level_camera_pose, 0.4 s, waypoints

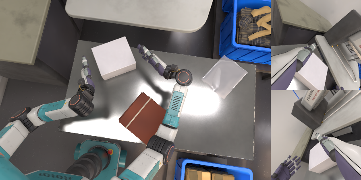R 12 813 281, -98 10 -15, -12 27 95, 26, tips 56 104 74, 27 140 92, 4 150 97, -17 141 92, -40 120 81. L -146 795 274, 69 27 67, 71 -45 -54, 26, tips 56 -104 74, 27 -140 92, 4 -150 97, -18 -142 93, -40 -120 81. Camera 1009, 1 98 19, 100 -1 0
R503703320402510485488527595026t500500500i500500500m500500500r500500500l500500500 L464699319569527567571455446026t500500500i500500500m500500500r500500500l500500500

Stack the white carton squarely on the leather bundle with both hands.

R498718326401508485488530595026i500499501 L465714324568525569571453447026i500501501
